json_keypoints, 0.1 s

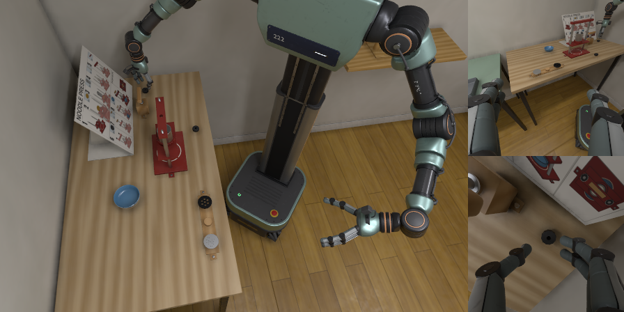R 140 -697 63, 0 0 -100, -17 -99 0, 44, tips 0 -32 146, 12 30 147, -12 30 146. L 444 301 255, 29 -86 -41, -96 -27 -11, 126, tips 0 75 145, 12 -74 147, -12 -74 147. Base. Camera 912 181 1152, -49 -23 -84, -49 87 5
{"right": {"points": [140.5, -697.2, 183.5, 145.8, -665.5, 63.5, 134.8, -728.8, 63.5], "thumb": [0.0, -31.5, 145.8], "index": [11.5, 29.7, 146.8], "middle": [-11.5, 29.9, 146.4]}, "left": {"points": [409.0, 404.0, 304.6, 374.3, 280.8, 246.6, 514.0, 320.2, 263.3], "thumb": [0.0, 75.1, 145.4], "index": [11.5, -74.1, 146.5], "middle": [-11.5, -74.1, 146.5]}, "base": [0.0, 0.0, 0.000]}

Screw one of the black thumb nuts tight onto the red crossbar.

{"right": {"points": [141.0, -699.9, 162.0, 146.7, -668.3, 42.0, 135.7, -731.6, 42.0], "thumb": [0.0, -31.6, 145.8], "index": [11.5, 30.2, 146.8], "middle": [-11.5, 30.4, 146.3]}, "left": {"points": [409.0, 403.8, 304.5, 374.3, 280.5, 246.7, 514.0, 319.9, 263.4]}, "base": [-0.1, 0.0, 0.000]}
